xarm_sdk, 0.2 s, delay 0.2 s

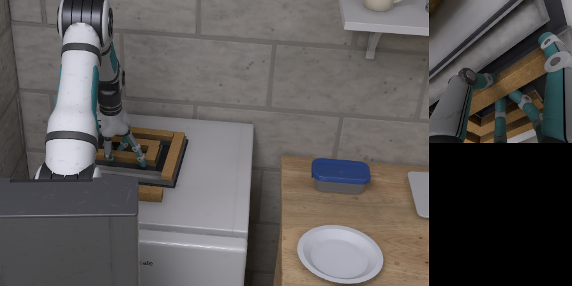R 655 -48 885, 11 -1 -99, 97 -20 11, 28, tips 0 -24 146, 89 -29 145, 13 17 145, -13 17 145, -89 -29 145. Base. Camera -1000 -148 2016, 83 -9 -55, -8 -100 5
arm.set_servo_cartesian([654.7, -48.5, 884.7, 173.8, -0.4, 78.5])
arm.set_gripper_position(151)
arm.move_thumb(0.0, -23.9, 146.3)
arm.move_index(88.8, -28.6, 144.7)
arm.move_middle(12.9, 16.9, 145.4)
arm.move_ring(-12.6, 16.8, 145.5)
arm.move_little(-89.5, -29.5, 145.3)
base.move(0.0, 0.0, 0.0)

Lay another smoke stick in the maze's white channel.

arm.set_servo_cartesian([654.8, -48.3, 885.2, 173.8, -0.5, 78.5])
arm.set_gripper_position(168)
arm.move_thumb(0.0, -25.7, 146.1)
arm.move_index(88.9, -28.5, 144.6)
arm.move_middle(13.6, 18.4, 145.5)
arm.move_ring(-14.2, 18.0, 145.8)
arm.move_little(-90.1, -28.9, 145.1)
base.move(-0.1, 0.0, 0.0)
